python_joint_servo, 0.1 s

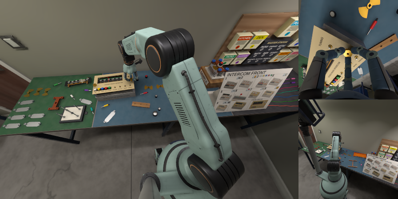R joints -27 45 72 1 56 -159, 555 295 142, 2 6 -100, -100 -9 -3, 18, tips 0 -18 146, 14 8 147, -15 8 146. Torso joints 318. Base. Head -5 60. Camera 35 204 713, 50 -4 -87, -9 -100 0
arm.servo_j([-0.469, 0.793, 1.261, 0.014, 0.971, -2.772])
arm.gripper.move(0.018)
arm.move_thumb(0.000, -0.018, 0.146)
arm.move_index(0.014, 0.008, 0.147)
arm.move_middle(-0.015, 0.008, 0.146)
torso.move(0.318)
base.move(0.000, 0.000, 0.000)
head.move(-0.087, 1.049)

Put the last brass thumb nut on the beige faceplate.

arm.servo_j([-0.468, 0.803, 1.265, 0.014, 0.957, -2.773])
arm.gripper.move(0.003)
arm.move_thumb(-0.001, -0.008, 0.141)
arm.move_index(0.006, 0.005, 0.143)
arm.move_middle(-0.002, -0.003, 0.138)
head.move(-0.090, 1.046)
